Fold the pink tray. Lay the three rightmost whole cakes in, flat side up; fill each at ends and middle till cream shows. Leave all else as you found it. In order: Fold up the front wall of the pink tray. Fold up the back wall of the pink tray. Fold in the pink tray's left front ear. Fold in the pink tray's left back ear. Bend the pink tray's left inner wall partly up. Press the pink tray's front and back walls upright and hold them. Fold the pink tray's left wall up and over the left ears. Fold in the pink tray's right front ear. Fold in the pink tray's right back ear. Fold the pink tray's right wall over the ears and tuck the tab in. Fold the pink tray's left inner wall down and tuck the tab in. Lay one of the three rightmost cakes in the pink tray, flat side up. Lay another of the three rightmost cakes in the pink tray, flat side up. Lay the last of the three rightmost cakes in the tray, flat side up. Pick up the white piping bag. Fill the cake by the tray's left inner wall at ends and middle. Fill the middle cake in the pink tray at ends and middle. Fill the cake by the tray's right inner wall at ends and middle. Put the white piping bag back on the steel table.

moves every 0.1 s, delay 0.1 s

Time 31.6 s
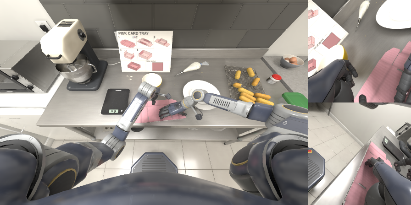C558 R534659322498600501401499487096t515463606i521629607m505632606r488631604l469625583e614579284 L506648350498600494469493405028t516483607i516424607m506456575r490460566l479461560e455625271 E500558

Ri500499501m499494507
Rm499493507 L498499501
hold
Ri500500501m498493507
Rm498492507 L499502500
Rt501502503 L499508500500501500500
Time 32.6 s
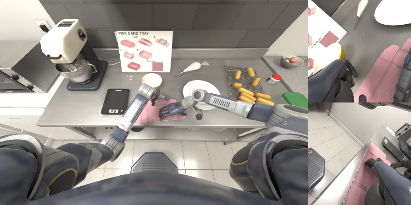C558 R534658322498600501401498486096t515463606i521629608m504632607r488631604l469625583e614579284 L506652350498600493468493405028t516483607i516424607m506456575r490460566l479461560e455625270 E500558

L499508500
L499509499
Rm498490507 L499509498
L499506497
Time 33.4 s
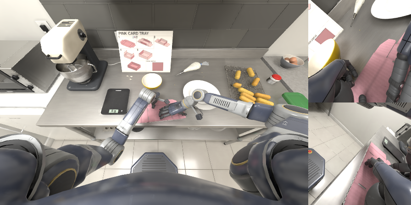C558 R534658322498600501401498486096t515463606i521629607m504632607r488631604l469625583e615579284 L506658349498600494468494406028t516483607i516424607m506456575r490460566l479461560e454626266 E500558

L500500493493501502500
L501499495488501504500
R501512500t500504504 L501498496485501505500i501506500
Rm497489508 L501497496486501505500i501507500
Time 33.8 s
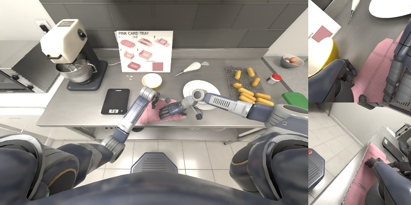C558 R534658323498600501401498486096t516463605i521629607m505631608r488631604l469625583e615580283 L506657347496599488468487406030t516483607i515419608m506456575r490460566l479461560e455625270 E500558

Rt499504504 L501497496490501503500i501508499
R501512500m496488508 L500496495494501501500i502510499
Rt498504504 L500495494i502511498
L501494493i502513497
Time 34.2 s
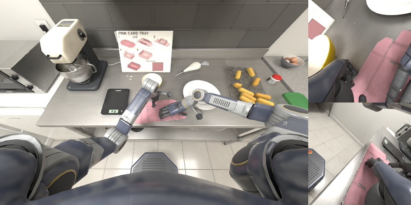C558 R534658322498600501401498486096t517463605i521629607m505631608r488631604l469625583e614579283 L506655346491595472470470409031t516483607i515417609m506456575r490460566l479461560e458621277 E500558

Rt497505504 L501493491i502514496
L501493489500501500500i503516496
Rm495487508 L501495488502502499500i503517495
L501498486504502498500i503516496
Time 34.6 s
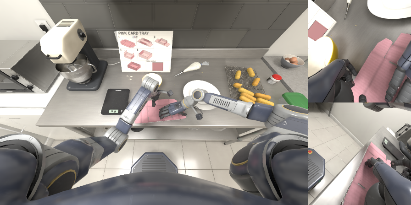C558 R534658322498600501401498486096t516463606i521629607m505631607r488631604l469625583e615579283 L506651345491596473470471409031t516483607i515418608m506456575r490460566l479461560e458621277 E500558

Rt497505504m495487508 L500500486507501498500i502513497
Rm495487508 L499502486510501497500i501508499
L499500490514501495500i500503501
Rt498505504 L499500493516500494500i500500501
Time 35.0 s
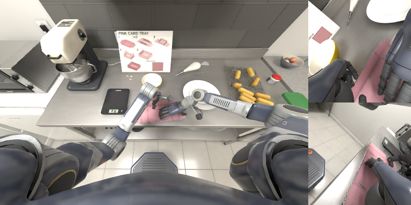C558 R534658323498600501401498486096t515463605i521629607m504631607r488631604l469625583e614579284 L506650341494599484468483407023t516483607i518432604m506456575r490460566l479461560e455625269 E500558

Rm496486508 L498501500516500494500i500498501
L497501513515500495500i500497501
L497501520512500496500i499496501
L497501514i499496501
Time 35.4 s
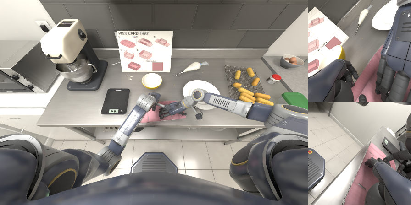C558 R534658323498600501401498486096t515463605i521629607m504631608r488631604l469625583e614580284 L507650342502600505468505406024t516483607i517430606m506456575r490460566l479461560e451628257 E500558

Li499496501
L499500501501500500500
Li500498500
Rm496486509
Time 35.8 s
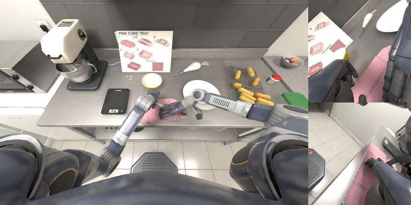C558 R534658323498600501401498486096t515463605i521629607m504631607r488631604l469625583e614580284 L506650347504599513468514406027t516483607i516425608m506456575r490460566l479461560e451628256 E500558

hold
hold
Rm496485509 L499502502
hold
Rt499505504
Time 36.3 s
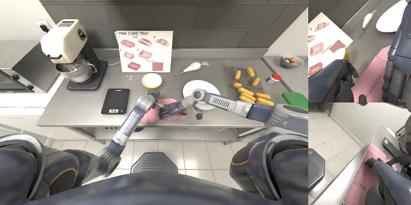C558 R534658323498600501401498486096t515463605i521629607m504631608r488631604l469625583e614580284 L506650347504599514468514406028t516483607i516424608m506456575r490460566l479461560e451628256 E500558

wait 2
Rm497485508 L494493497494493495500t499505505i499493507
L490487495487486490500t499509513i498486517
L491493499485485488500t499513516i499490515
L494503504486485489500t501509512
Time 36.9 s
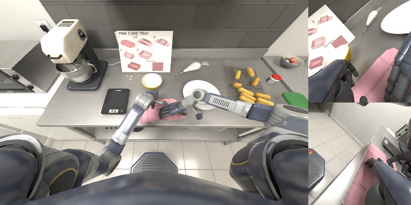C558 R534658323498600501401498486096t515463605i521629607m504631608r488631604l469625583e614580284 L505647345511599505479507403036t516487613i515416617m506456575r490460566l479461560e452628258 E500558

Rm497485509 L496507506486485489500t502504505i500499502
L496508504486486489500t501500501i500498501
L496507502486486489500t499500500
L496505501487486489500
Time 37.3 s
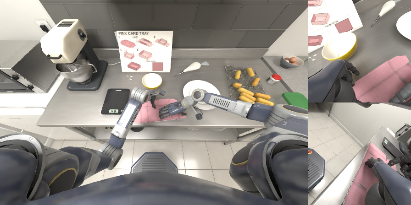C558 R534658323498600501401498486096t515463605i521629607m504631608r488631604l469625583e614580284 L504649346528595488501488401048t517496624i515410625m506456575r490460566l479461560e453627263 E500558

L497504500492492493500
L498504497497498498500
Rm496484508 L499502494
L500500492500500500500
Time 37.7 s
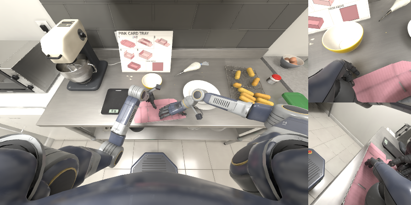C558 R534658323498600501401498486096t515463605i521629607m504631608r488631604l469625583e614580284 L504651345540590481511474404048t515496624i515409625m506456575r490460566l479461560e453627264 E500558

L500497493
L500494494
Rm496484509 L500492493
L500492492
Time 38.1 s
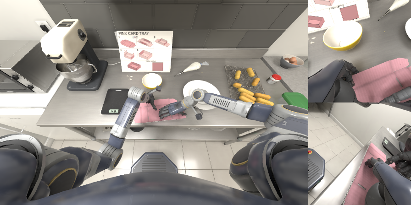C558 R534658323498600501401498486096t515463605i521629607m504631608r488631604l469625583e614580284 L504649342540590481512474404048t515496624i515409625m506456575r490460566l479461560e453627262 E500558

L501492490
L501492488
L501494486i501502500
L501497484
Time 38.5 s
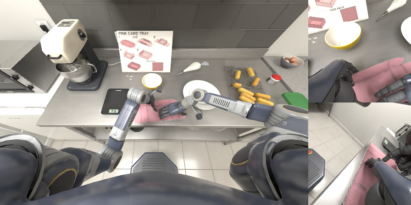C558 R534658323498600501401498486096t515463605i521629607m504631608r488631604l469625583e614580284 L505646337540590481512474404049t515496624i515408625m506456575r490460566l479461560e453628260 E500558

L501500483
L501502483i500505501
L501505486i500507501
Rt499506505 L501508488i500508501
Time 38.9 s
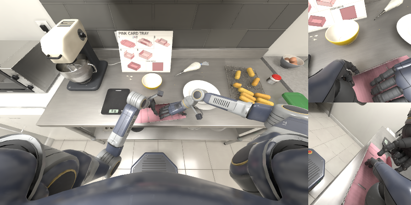C558 R534658323498600501401498486096t515463605i521629607m504631608r488631604l469625583e614580284 L505645330540590481512475404050t515496624i515405625m506456575r490460566l479461560e451629254 E500558

L500509490i500508501
L500509492i500508501
L500509494i500510501
L500506497i499511501
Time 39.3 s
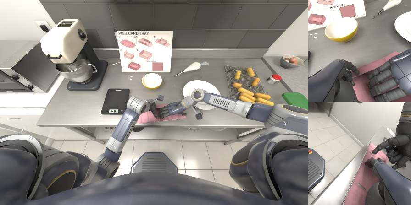C558 R534658323498600501401498486096t515463605i521629607m504631608r488631604l469625583e614580284 L506647327540590483512476404051t515496624i516405625m506456575r490460566l479461560e450629250 E500558

L499497503i499513501
L499486508i499514501
L498479511i499512501
L498479511
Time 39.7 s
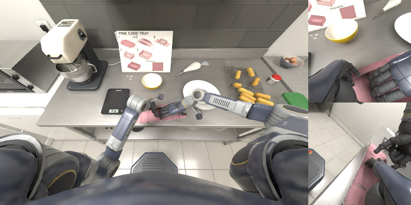C558 R534658323498600501401498486096t515463605i521629607m504631608r488631604l469625583e614580284 L506644328540590482512475404046t515496624i515414626m506456575r490460566l479461560e451629253 E500558

L498487508i500498500
Li500492499
hold
Li500494499
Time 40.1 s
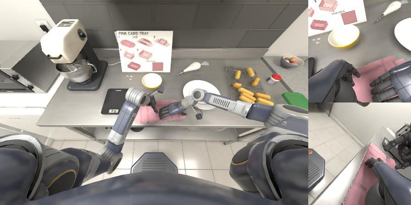C558 R534658323498600501401498486096t515463605i521629607m504631608r488631604l469625583e614580284 L505638331540590481511474404044t515496624i515417626m506456575r490460566l479461560e453628259 E500558

hold
hold
Rt498506505 L485501489504501506500
L471501478509502513500
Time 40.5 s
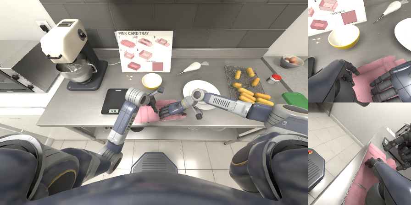C558 R534658323498600501401498486096t515463605i521629607m504631608r488631604l469625583e614580284 L505638331540590481511474404048t515496624i515410625m506456575r490460566l479461560e453628259 E500558

Rm496483510 L464502471512503517500
L463504470512503517500
L470511476509502514500
L479520484506501510500
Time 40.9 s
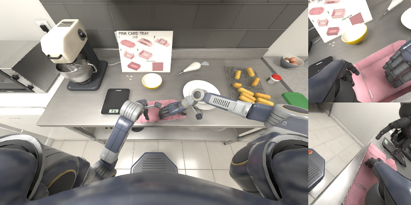C558 R534658323498600501401498486096t515463605i521629607m504631608r488631604l469625583e614580284 L491639320518598495512493401048t515496624i515409625m506456575r490460566l479461560e447629241 E500558

Rm497483509 L489526492503501505500
L496527499
L498519506500500500500
Rt499506505 L498510512
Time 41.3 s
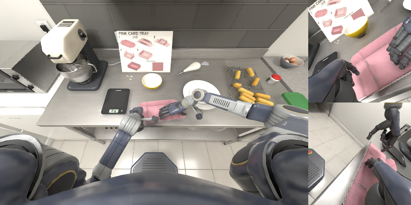C558 R534658323497600501401498486096t515463605i521629607m504631608r488631604l469625583e615580284 L485649315509600501510500401048t515496624i515409625m506456575r490460566l479461560e443626227 E500558

L498504517
L499501521500500500500
L503500521
Rm497483508 L508500519
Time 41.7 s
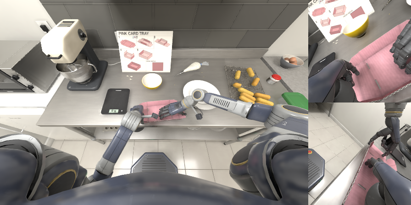C558 R534658323497600501401498486096t515463605i521629607m504631608r488631604l469625583e614580284 L484652322509600501511500401049t515497624i515409625m506456575r490460566l479461560e445628232 E500558

L513501514
L517502510
L520501506
L521501503
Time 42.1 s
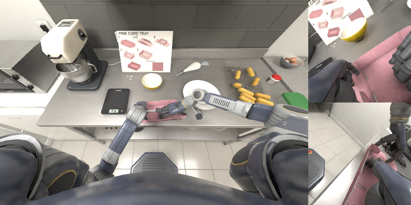C558 R534658323498600501401498486096t515463605i521629607m504630608r488631604l469625583e615580284 L490652328509600501511500401049t515497624i515409625m506456575r490460566l479461560e447629240 E500558

L520500500
L516500498
Rm497484509 L511501494t501500501
L506501493
